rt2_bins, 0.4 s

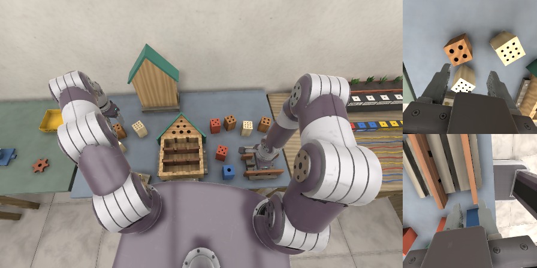R 318 -204 959, 0 1 -100, -99 -16 0, 29. L 462 492 977, 0 0 -100, -1 -100 0, 65. Base. Camera 9 9 1750, 49 5 -87, 11 -99 0

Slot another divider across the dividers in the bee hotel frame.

0 127 85 102 128 128 128 176 128 128 128 128 128 128 79 128 128 128
